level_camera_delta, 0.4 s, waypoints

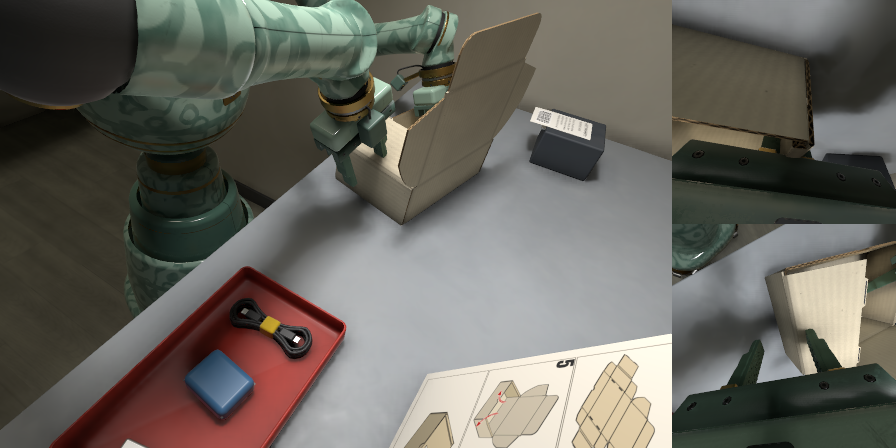R 81 353 507, 31 91 26, 65 -41 64, 58. L 267 422 694, 31 90 -31, 72 -1 69, 9. Base. Camera 1263, 7 69 72, 99 -10 0

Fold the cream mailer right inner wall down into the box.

R527510524483501503491 L501515498498500498491 B500500500
